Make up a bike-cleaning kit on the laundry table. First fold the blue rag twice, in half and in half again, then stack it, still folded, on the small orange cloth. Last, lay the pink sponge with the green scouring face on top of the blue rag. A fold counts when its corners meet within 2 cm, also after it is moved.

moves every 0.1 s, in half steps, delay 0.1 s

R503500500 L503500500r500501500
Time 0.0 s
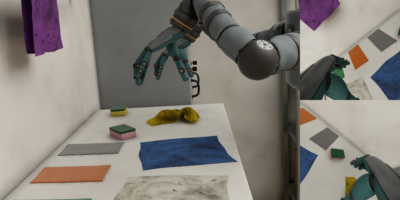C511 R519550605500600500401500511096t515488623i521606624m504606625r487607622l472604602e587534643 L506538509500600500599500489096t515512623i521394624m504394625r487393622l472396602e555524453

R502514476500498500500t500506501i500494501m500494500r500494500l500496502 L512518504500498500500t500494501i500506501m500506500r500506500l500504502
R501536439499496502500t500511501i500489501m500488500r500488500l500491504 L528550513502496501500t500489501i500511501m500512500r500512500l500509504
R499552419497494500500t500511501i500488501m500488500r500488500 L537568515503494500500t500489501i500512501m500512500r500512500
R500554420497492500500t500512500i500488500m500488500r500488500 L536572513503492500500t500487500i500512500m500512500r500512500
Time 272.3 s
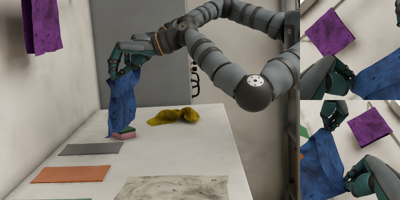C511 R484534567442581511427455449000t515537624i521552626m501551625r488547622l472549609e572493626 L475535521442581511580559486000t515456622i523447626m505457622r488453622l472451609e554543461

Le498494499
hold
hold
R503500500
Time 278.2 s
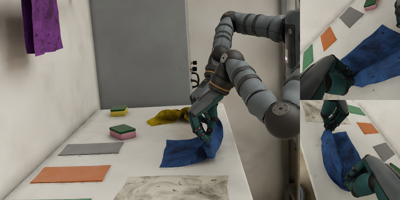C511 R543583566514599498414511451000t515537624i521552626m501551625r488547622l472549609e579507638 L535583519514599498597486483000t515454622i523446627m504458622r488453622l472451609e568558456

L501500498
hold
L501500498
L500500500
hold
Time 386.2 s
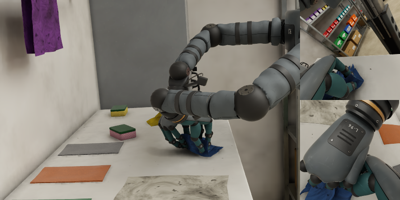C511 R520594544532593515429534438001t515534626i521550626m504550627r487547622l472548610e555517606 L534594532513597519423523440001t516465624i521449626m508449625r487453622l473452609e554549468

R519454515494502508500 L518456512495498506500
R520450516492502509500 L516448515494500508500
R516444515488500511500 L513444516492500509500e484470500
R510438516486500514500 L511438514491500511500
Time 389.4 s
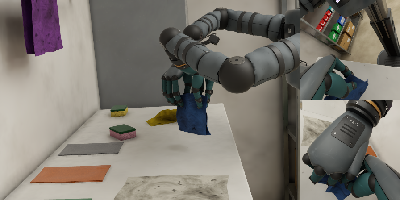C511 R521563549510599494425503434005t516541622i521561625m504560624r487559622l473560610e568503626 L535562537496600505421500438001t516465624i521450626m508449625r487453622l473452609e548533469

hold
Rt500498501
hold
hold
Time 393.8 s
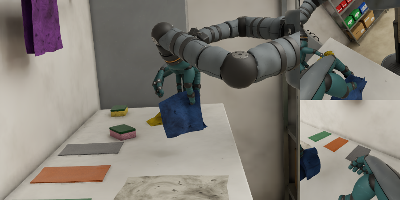C511 R517559582506583444401499489070t515504624i521589625m504589625r487590622l473591609e595514648 L527557533508600496457500410001t516465624i521450626m508449625r487453622l473452609e548530466

R516504508480524499500 L478490495498464493500
R516502505482524500500 L477490494498464493500e503488490
R516504503482522500500 L477490494498464493500
R516504503482522500500 L478490495501464493500
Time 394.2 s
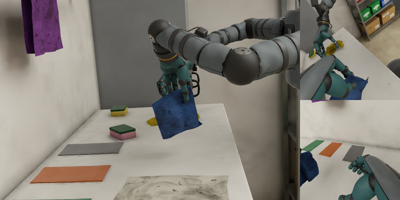C511 R519560583496574433400499505070t515504624i521589625m504589625r487590622l473591609e601515650 L522555532514599497480500402001t516465624i521450626m508449625r487453622l473452609e549528464

R516502503482522500500 L480492496501464493500
R516502500482520503500 L481492498499466492500
R515502497482518503500t500495500i500505500m500505500r500505500l500505498 L483492499501468493500
R515502494482518503500 L484494500502468491500
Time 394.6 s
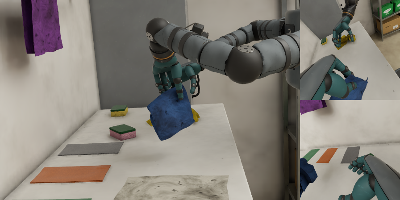C511 R522560584482563424403499523071t515504624i521590625m504590625r487590622l472592608e609519652 L517553532522598502510500400001t515465624i521450626m508449625r487453622l473452609e550527462

R516502493483518505500 L486494499502468491500
R515502491483518505500 L484494497502468491500
R513502490483518505500i500501500 L486494499503470493500
R516500487485518506500 L486494499505470491500
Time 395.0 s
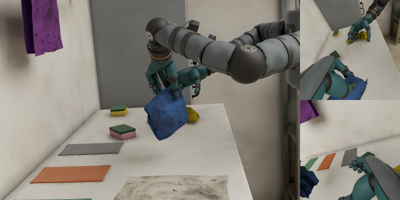C511 R524561582469552420407500536079t515500624i521594625m504594625r487594622l472596607e613522653 L513552532527596510534500406001t515465624i521450626m508449625r487453622l473452609e551527460

R515500484487518507500 L487496497505468491500
R514502483485516509500 L487496497503468493500
R515502481485514509500 L487496497506470492500
R516500480485514509500 L487496500506470492500e506494489
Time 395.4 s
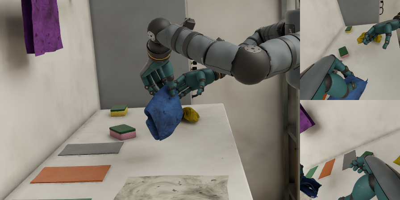C511 R527561579457541420412499547080t515499624i521594625m504594625r487594622l472596607e614526652 L510551533530593520555500417000t515465624i521450626m508449625r487452622l473452609e552527457

R515500479487514507500 L488496498506468492500
R515500476487514507500 L487494497506468492500
R514502473488514508500e483546489 L488496498508470493500
R514502473488512508500e489554486 L490498497508470493500
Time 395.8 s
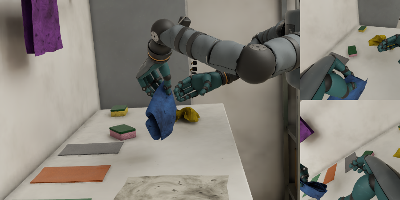C511 R529560574446530422418499557080t515499624i521594625m504594625r487594622l472596607e611533651 L506550533529590532574500432000t515465624i521450626m508449625r487452622l473452609e554526454

R512502482491508505500e496544486 L494498498507478495500
R508500491e498520493 L498498499504490498500
hold
hold
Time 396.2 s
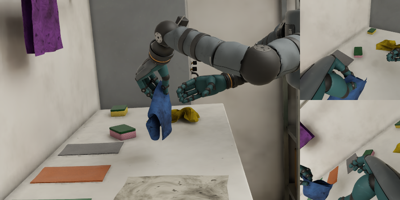C511 R531560571442526423420500560080t515499624i521594625m504594625r487594622l472596607e610539649 L505550533528588538580501440000t515465624i521450626m508449625r487452622l473452609e555527453

L503500500
hold
hold
hold
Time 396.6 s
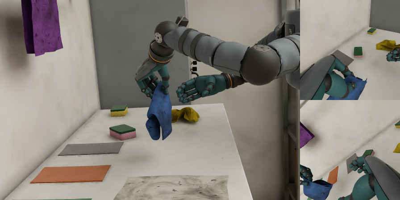C511 R531560571442526422420500560080t515499624i521594625m504594625r487594622l472596607e610539649 L505550533528588538580501440000t515465624i521450626m508449625r487452622l473452609e555527453

hold
hold
hold
L500498497509500492500
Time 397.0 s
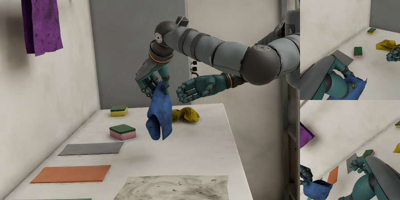C511 R531560571442526422420500560080t515499624i521594625m504594625r487594622l472596607e610539649 L505550533528588538580501440000t515465624i521450626m508449625r487452622l473452609e555527453

L498498493520500485500
L496500492525500482500
L496500492525498482500
L498500496525500482500
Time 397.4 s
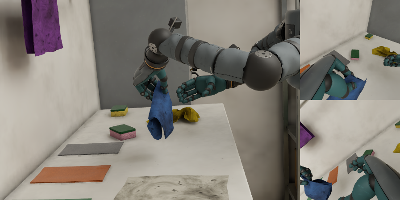C511 R531560571442526422420500560080t515499624i521594625m504594625r487594622l472596607e610539649 L504549532538576552580500441000t515465624i521450626m508449625r487452622l473452609e556531453

L498500496524500483500
L497500495522500482500
L498500493522500482500
L501500496514500489500
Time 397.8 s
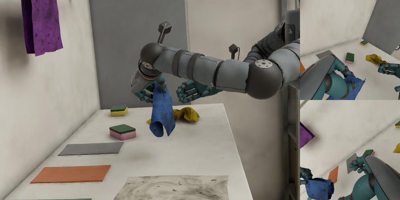C511 R531560571442526422420500560080t515499624i521594625m504594625r487594622l472596607e610539649 L504549532548560564580500440000t515465624i521450626m508449625r487452622l473452609e557536454

hold
hold
hold
hold
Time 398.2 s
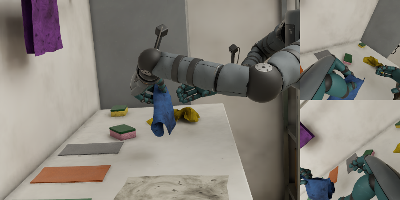C511 R531560571442526422420500560080t515499624i521594625m504594625r487594622l472596607e610539649 L504549532549557566580499440000t515465624i521450626m508449625r487452622l473452609e557536454

hold
L503498503
hold
hold
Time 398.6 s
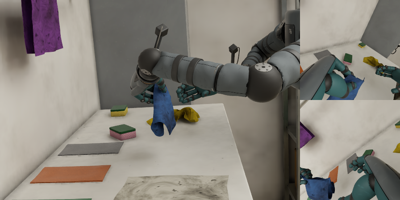C511 R531560571442526422420500560080t515499624i521594625m504594625r487594622l472596607e610539649 L504549532549557565580499440000t515465624i521450626m508449625r487452622l473452609e557536454

hold
hold
hold
hold
